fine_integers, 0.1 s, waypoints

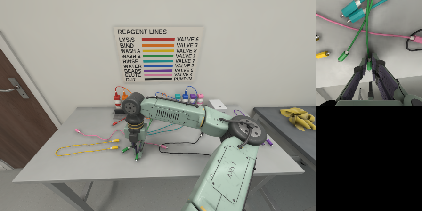R 552 133 875, -15 1 -99, -5 -100 0, 12. Base. Head 6 36. Camera 243 9 1364, 81 8 -58, 10 -100 0
55174,13300,87548,-31288,758,2290,1248,0,0,0,995,6208

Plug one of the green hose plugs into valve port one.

55187,13299,91302,-31290,664,2261,13,0,0,0,989,6227
